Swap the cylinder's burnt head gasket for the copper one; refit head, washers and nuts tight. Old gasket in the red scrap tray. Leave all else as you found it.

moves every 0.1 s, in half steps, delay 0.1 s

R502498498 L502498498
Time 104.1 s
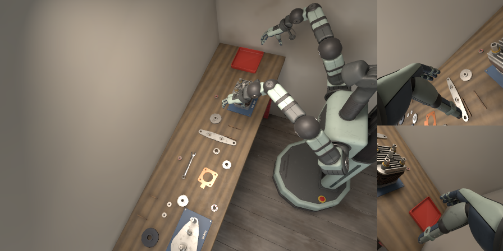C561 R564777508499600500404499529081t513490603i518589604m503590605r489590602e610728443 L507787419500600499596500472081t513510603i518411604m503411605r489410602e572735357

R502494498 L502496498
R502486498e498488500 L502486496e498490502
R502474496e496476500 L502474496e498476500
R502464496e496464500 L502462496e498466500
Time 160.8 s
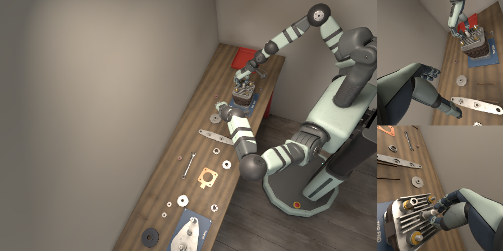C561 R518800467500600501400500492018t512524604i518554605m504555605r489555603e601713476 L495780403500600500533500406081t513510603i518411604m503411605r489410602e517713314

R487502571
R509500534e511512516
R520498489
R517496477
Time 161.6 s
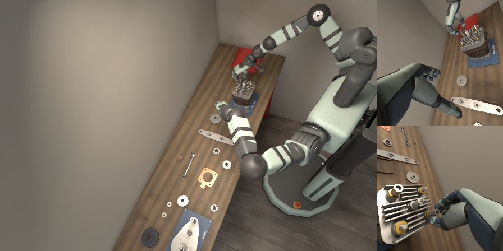C561 R519800473500600500400500492018t512524604i518554605m504554605r489555603e603714479 L495780403500600500533500406081t513510603i518411604m503411605r489410602e517713314

R504500500500506500500t500505500i500497500m500496500r500494500
R504502500500512500500r500494500
R504500498500510500500t500505500i500496500m500496500r500494500
Rt500505500i500496500m500496500r500494499
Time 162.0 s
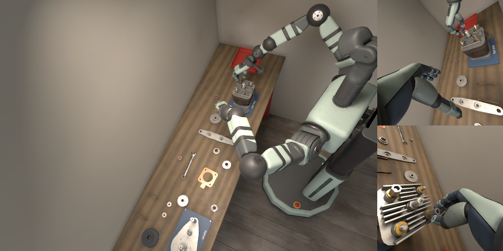C561 R519801473500600500400500497011t512528605i518552605m504551605r489549603e603714478 L495780404500600500533500406081t513510603i518411604m503411605r489410602e517713314

Rt500505500i500501500m500496500r500494499
Rt501500500m500496500
R502496500m500496500
R502492500t501504499i500499500m499500500r500501500
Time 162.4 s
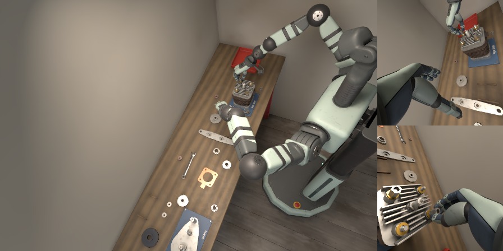C561 R519801473500600500400500498008t513529605i518553605m504546605r489543602e603714478 L495780404500600500533500406081t513510603i518411604m503411605r489410602e517713314

R502486500t500509497i500496499
R504480500t500508498m500501500
R504476500m500500499
R504472504t501505499m500499499
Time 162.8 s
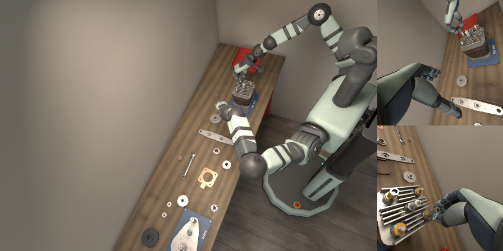C561 R519798473500600500400500498006t512532604i518553605m503547605r489544602e604712478 L495780404500600500533500406081t513510603i518411604m503411605r489410602e517713314

R505472524500498500500
R506476550
R509490576500496500500i499495499
R510506588500494500500
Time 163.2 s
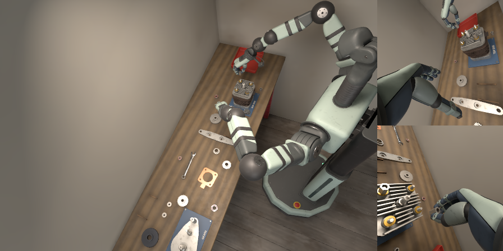C561 R520792480500600500400500497006t512532605i518553605m503547605r489544602e607711478 L495780403500600500533500406081t513510603i518411604m503411605r489410602e517713314

R509534574500494502500
R508558546500494502500t501506498
R505576522500494500500t501507498i500494498
R502586508500494500500m501498500
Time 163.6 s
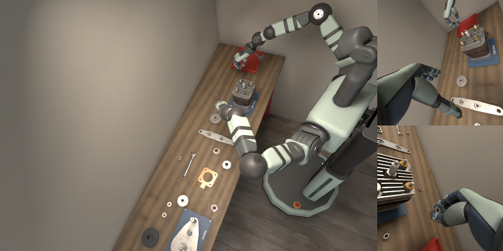C561 R521802494500600500400500492006t512532604i517553606m503547605r489544602e607718483 L495780404500600500533500406081t513510603i518411604m503411605r489410602e517713314

R502594502500496502500t501507498
R502594502500496502500
R504594504500494500500t501508497e479574513
R504592504500494500500
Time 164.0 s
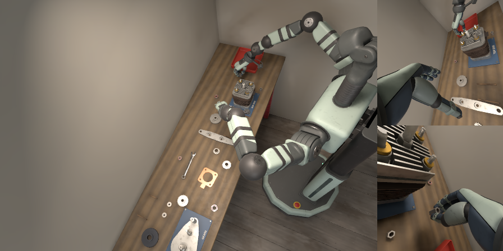C561 R521822495500600500401500488005t512532605i518552605m504547605r489544602e602730486 L495780404500600500533500406081t513510603i518411604m503411605r489410602e517713314

R502582502500496502500
R502568500500496502500
R502550500i500494498m500498499
R502534500
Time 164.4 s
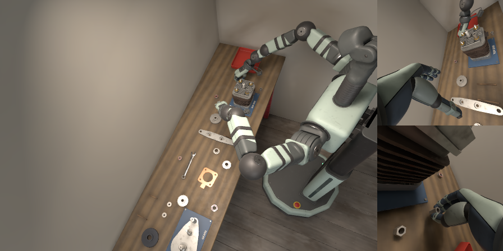C561 R522839496500600500401500485005t512532604i518553605m504547605r489544602e598744488 L495780404500600500533500406081t513510603i518411604m503411605r489410602e517713314

R502522500
R504514498
R502506498
hold
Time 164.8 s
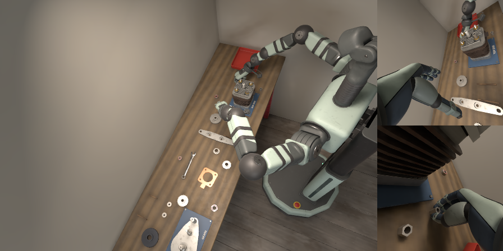C561 R522844496500600500401500485005t512532604i518552605m504547605r489544602e597749487 L495780404500600500533500406081t513510603i518411604m503411605r489410602e517713314

hold
hold
Rt501504499i499497499m500499499
Rt501500500i500499500m500499500
Rt500499500i500501500m500501500r500501500
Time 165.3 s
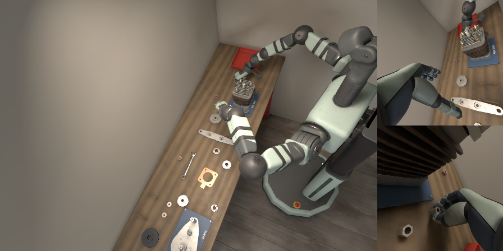C561 R522844496500600500401500485006t512531604i518553605m504547605r489544602e597749487 L495780404500600500533500406081t513510603i518411604m503411605r489410602e517713314

hold
Rt500499500i500501500m500502500r500502500
Ri500502500m500502500r500502500
Rt500495500i500505500m500506500r500506500
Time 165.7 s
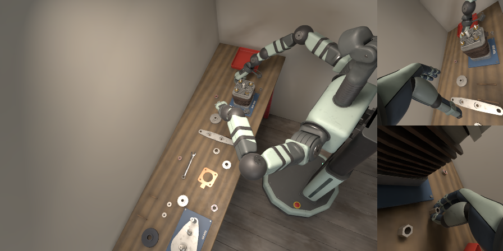C561 R522844496500600500401500485008t512530604i518554605m504548605r489545602e597749487 L495780404500600500533500406081t513510603i518411604m503411605r489410602e517713314

Rt500493500i500506500m500508500r500508500
Ri500504500r500508500
Ri499501500r500506500
Ri499498500
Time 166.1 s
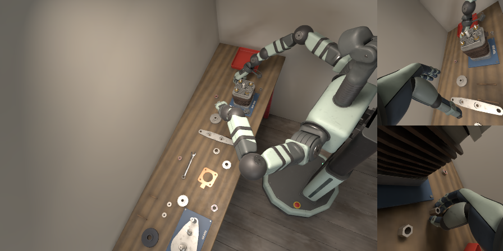C561 R522844496500600500401500485021t512524605i518559605m504555605r489553602e597749487 L495780404500600500533500406081t513510603i518411604m503411605r489410602e517713314

hold
Ri500498500
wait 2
R504494500
R504484500
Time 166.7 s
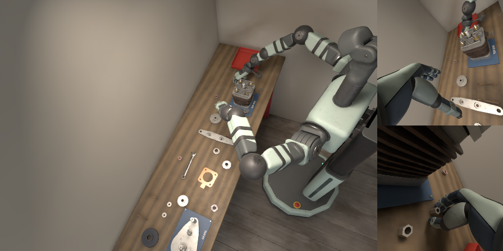C561 R522844496500600500401500485021t512523604i518557605m504556605r489556602e597749487 L495780404500600500533500406081t513510603i518411604m503411605r489410602e517713314

R502468500
R502446500500496500500
R504422498500492500500
R504406496500488500500
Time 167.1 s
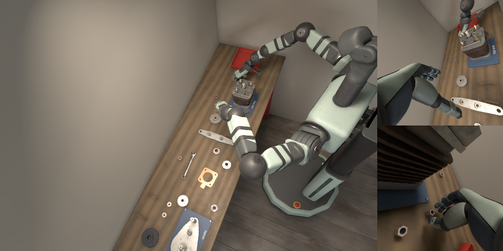C561 R521838496500600500401500484021t512523604i518557605m504556605r489556602e598744487 L495780404500600500533500406081t513510603i518411604m503411605r489410602e517713314

R504396494500484500500
R504392494500482498500
R504390494500482498500
R504396490500482500500e520450489
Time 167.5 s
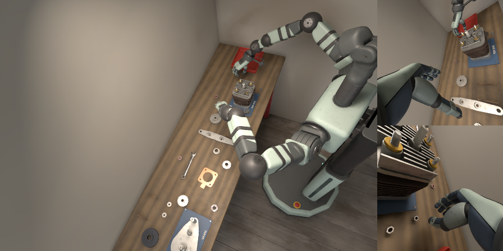C561 R522816495500600500404500473021t512523604i518557605m504556605r489556602e602729486 L495780404500600500533500406081t513510603i518411604m503411605r489410602e517713314

R503404484500482500500e518458489
R507422468500482500500
R510446444500482500500
R511470421500480500500
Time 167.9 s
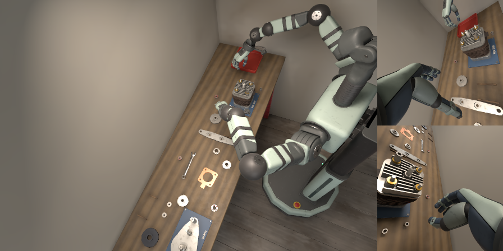C561 R522796491500600500408500460021t512523604i518557605m504556605r489557602e606718484 L495780404500600500533500406081t513510603i518411604m503411605r489410602e517713314

R512486409500480500500
R514494403498482498500
R514496399498482500500
R514500407500484500500
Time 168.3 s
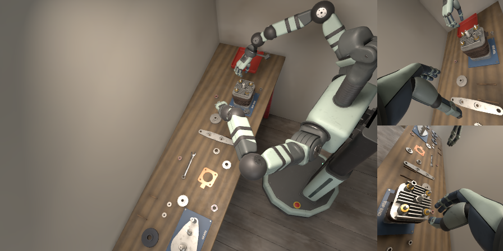C561 R524791469500600500416500446021t512523604i518557605m504556605r489557602e607710478 L495780404500600500533500406081t513510603i518411604m503411605r489410602e517713314

R512504419500486500500
R509512440500488500500
R506524464
R505532484498498500500
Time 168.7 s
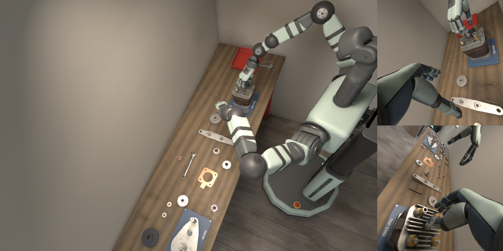C561 R525793455500600500421500439021t512523604i518557605m504556605r489557602e605709475 L495780404500600500533500406081t513510603i518411604m503411605r489410602e517713314

R504534496
R504530500
R504522500
R504512500
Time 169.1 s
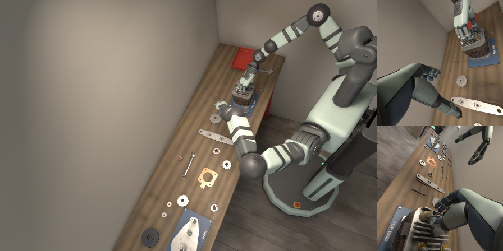C561 R525800452500600500422500438021t512523604i518557605m504556605r489557602e602712476 L495780404500600500533500406081t513510603i518411604m503411605r489410602e517713314

hold
hold
hold
R505498518t501501500i500499500r501499500
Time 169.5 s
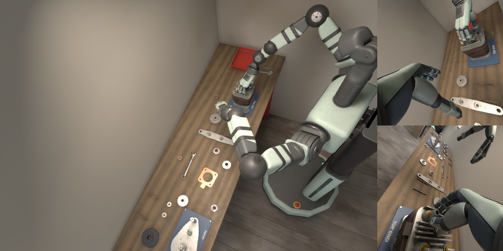C561 R526802452500600500422500438021t512523604i518557605m504556605r489557602e601713476 L495780404500600500533500406081t513510603i518411604m503411605r489410602e517713314

R507498530500498500500t501507498i500496499m500498499
R522498507t500501500i500499500m500499500
R539498472t500504499i500496499m500499500r500496500
R550498450500500500500t501509498i500489498m500498500r500495500e518484499
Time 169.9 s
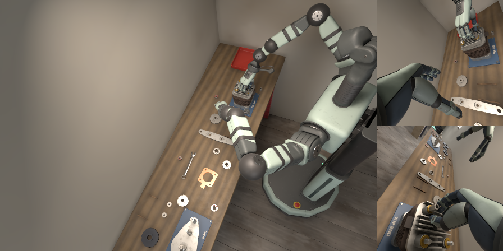C561 R528801453500600500422500438020t513526604i517560606m503557606r490555602e604711477 L494781404500600500533500406081t513510603i518411604m503411605r489410602e517713314

R546498446t502517494i500485496m500493498e512488497
R507500468i500491497r501496499
R462500502t499490503i500505502m500500501r501497498
R439500533m500503501r500502500
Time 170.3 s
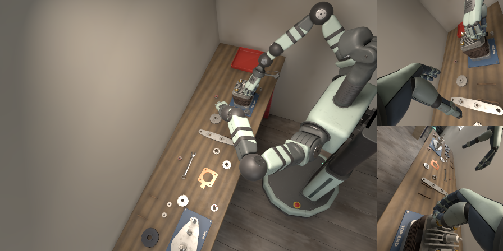C561 R531801447500600500422500437000t514539600i517548603m503551604r490552602e604710476 L496780403500600500533500406081t513510603i518411604m503411605r489410602e517713314

R448502552i500506502
R488500549t497493501
R520498537t492498500r500501500
R542498498t496501500
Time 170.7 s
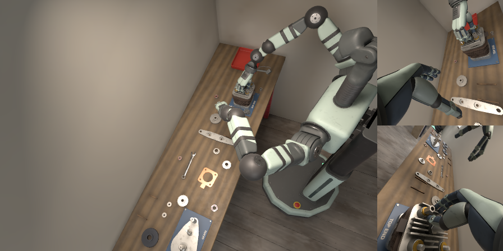C561 R524801456500600500422500438019t514523605i517555606m503555605r490554602e600714476 L495780404500600500533500406081t513510603i518411604m503411605r489410602e517713314

R549496466
R554498444t499501500i501497499
R547498442i501492499
R507500468i500497499m501493498
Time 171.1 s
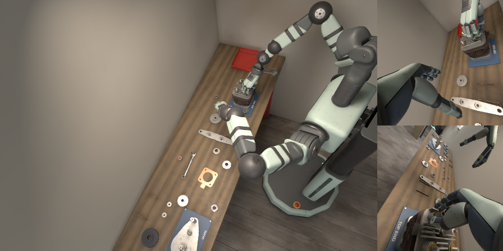C561 R532801447500600500422500438019t513524605i518555605m503556605r489558603e605709476 L495780403500600500533500406081t513510603i518411604m503411605r489410602e517713314

R458500504i500499500m500498500
R438502537i500501500
R448502552
R488498547
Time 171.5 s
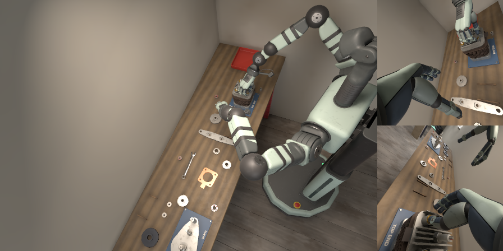C561 R524801451501600500422500437020t516521605i518554605m503554605r490555602e600712475 L495780404500600500533500406081t513510603i518411604m503411605r489410602e517713314

R527496527t497503499e523500519
R548496494e529490515
R549496466e522484503
R552498444e514482495
